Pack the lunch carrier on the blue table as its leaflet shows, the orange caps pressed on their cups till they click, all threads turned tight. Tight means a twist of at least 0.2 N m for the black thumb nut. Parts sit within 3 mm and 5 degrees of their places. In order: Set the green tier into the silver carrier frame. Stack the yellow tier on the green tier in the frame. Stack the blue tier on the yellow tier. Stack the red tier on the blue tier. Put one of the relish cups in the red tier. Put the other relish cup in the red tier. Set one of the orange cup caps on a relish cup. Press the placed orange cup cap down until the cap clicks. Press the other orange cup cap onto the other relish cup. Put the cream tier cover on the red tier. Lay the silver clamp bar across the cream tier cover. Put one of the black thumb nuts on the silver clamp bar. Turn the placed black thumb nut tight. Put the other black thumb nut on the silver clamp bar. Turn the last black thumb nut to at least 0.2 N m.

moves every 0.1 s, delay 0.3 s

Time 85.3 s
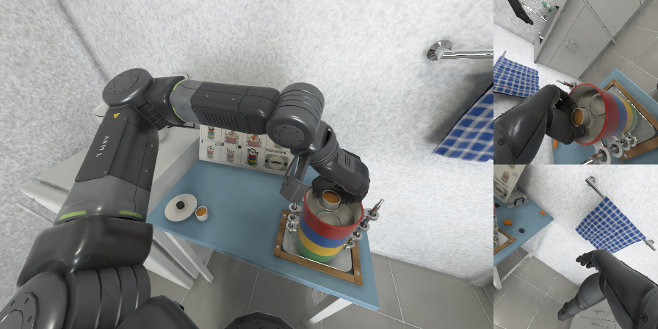C541 R617546248500600500532500595096t515488623i521606624m504606625r487607622l472604602e621544164 L541577305504596526406495534020t515477624i516429625m506455563r490457556l478458551e445527332 E534535

Lt502488498i501513497
Lt500496499i500504499
Lt499500500i500499500
Lt499501500i500498500
Lt500501500i501498500
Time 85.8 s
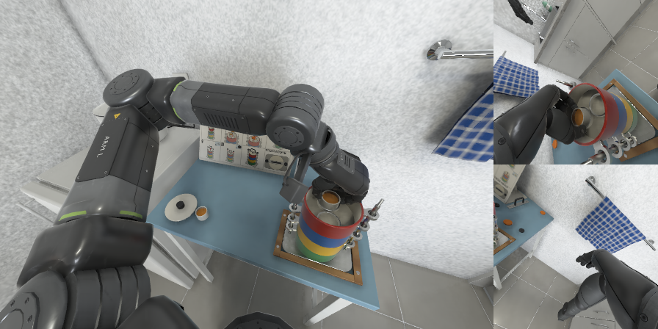C541 R617546248500600500532500595096t515488623i521606624m504606625r487607622l472604602e621544164 L541578305504596526406495534020t516478624i515430625m506455563r490457556l478458551e445528332 E534535

Lt500502500i500498500
hold
Lm500500501
Lm500501505r500500503l500500503
Lm500500506r500502506l500501504
Li500499500m500500506r500504505l501503506
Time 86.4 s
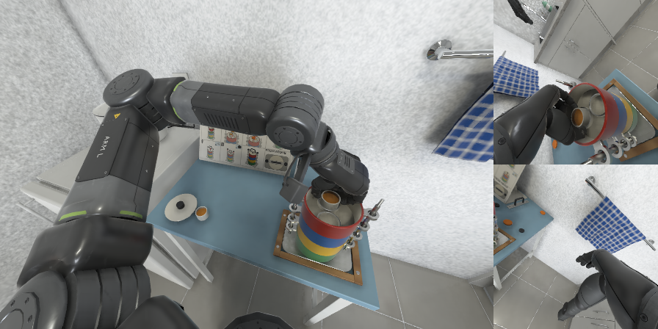C542 R617546248500600500532500595096t515488623i521606624m504606625r487607622l472604602e621544164 L541578305504596526406495534025t515481624i515426625m506455563r490457556l478458551e445528332 E534535

Lm500500506r500502505l501502503
Lm500501505r500499503l500500502
Lr500499503l500500502
L498492500t500506500i500495500r500500502
